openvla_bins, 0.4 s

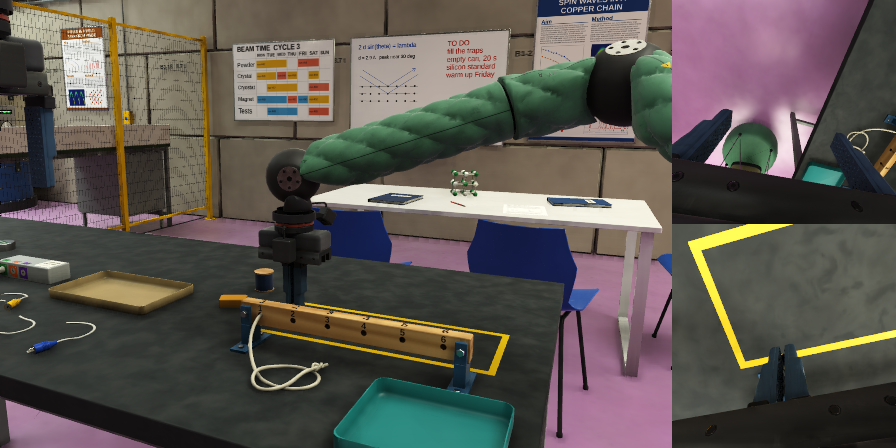R -67 128 919, 0 98 19, 91 8 -40, 4. L -301 -37 474, -1 98 19, 35 -18 92, 110. Camera 1202, 1 -98 -19

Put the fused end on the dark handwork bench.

153 144 144 128 128 128 1 128 128 128 128 128 128 255
